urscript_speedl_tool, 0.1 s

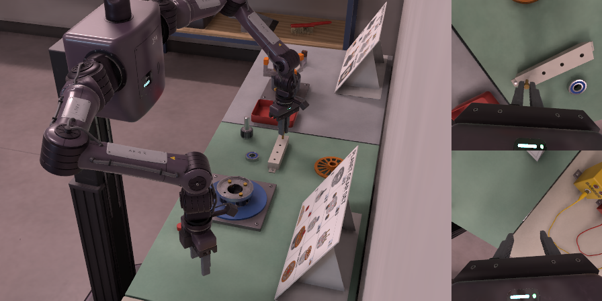R -81 1094 1049, 0 100 0, 45 0 -89, 56. L 194 1225 1830, 0 100 0, -75 0 -66, 11. Base. Camera 1289, -1 58 81, 100 2 0

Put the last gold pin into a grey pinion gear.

speedl(in_tool([0.003, 0.002, 0.001, 0.00, 0.00, 0.00]), a=5) # right
rq_move(126) # right
speedl(in_tool([0.006, 0.013, -0.120, 0.00, 0.00, 0.00]), a=5) # left
rq_move(241) # left
set_base([0.000, 0.000, 0.00])
